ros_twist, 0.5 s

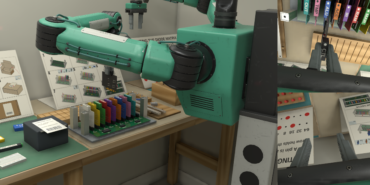R 684 -363 347, -1 -1 -100, 21 98 -1, 50. L 508 60 209, 1 0 -100, 23 97 1, 11. Base. Camera -395 1143 549, 55 -79 -29, -82 -58 3

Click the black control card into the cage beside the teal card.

right_twist: {linear: {x: 0.000, y: -0.001, z: 0.000}, angular: {x: 0.00, y: 0.00, z: 0.00}}
right_gripper: {position: 0.050}
left_twist: {linear: {x: -0.137, y: -0.109, z: -0.089}, angular: {x: -0.01, y: 0.00, z: 0.02}}
left_gripper: {position: 0.000}
cmd_vel: {linear: {x: 0.000, y: 0.000}, angular: {z: 0.000}}
